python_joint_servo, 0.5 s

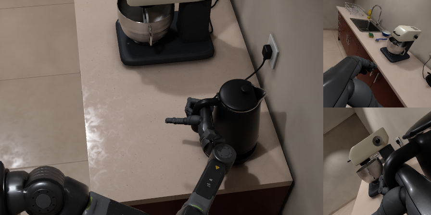R joints -39 56 43 77 -18 48 152, 356 -605 177, 65 74 -18, 76 -60 25, 34, tips 15 -12 123, 20 39 67, 5 35 71, -8 28 70, -15 27 75. L joints 65 34 -28 121 80 -81 78, 388 23 385, -21 -77 -60, -97 24 2, 96, tips 15 12 123, 21 -106 124, 4 -106 125, -13 -107 122, -28 -104 102. Torso joints 388. Camera -610 -364 1445, 60 -12 -79, -15 -99 3
right.servo_j([-0.681, 0.984, 0.755, 1.341, -0.319, 0.837, 2.662])
right.gripper.move(0.034)
right.move_thumb(0.015, -0.012, 0.123)
right.move_index(0.020, 0.039, 0.067)
right.move_middle(0.005, 0.035, 0.071)
right.move_ring(-0.008, 0.028, 0.070)
right.move_little(-0.015, 0.027, 0.075)
left.servo_j([1.137, 0.586, -0.495, 2.116, 1.398, -1.416, 1.353])
left.gripper.move(0.096)
left.move_thumb(0.015, 0.012, 0.123)
left.move_index(0.021, -0.106, 0.124)
left.move_middle(0.004, -0.106, 0.125)
left.move_ring(-0.013, -0.107, 0.122)
left.move_little(-0.028, -0.104, 0.102)
torso.move(0.388)

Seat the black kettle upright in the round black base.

right.servo_j([-0.628, 0.972, 0.695, 1.303, -0.336, 0.847, 2.596])
right.gripper.move(0.035)
right.move_index(0.021, 0.041, 0.062)
right.move_middle(0.005, 0.036, 0.068)
right.move_ring(-0.009, 0.029, 0.067)
right.move_little(-0.007, 0.028, 0.069)
left.servo_j([1.135, 0.589, -0.492, 2.118, 1.400, -1.415, 1.352])
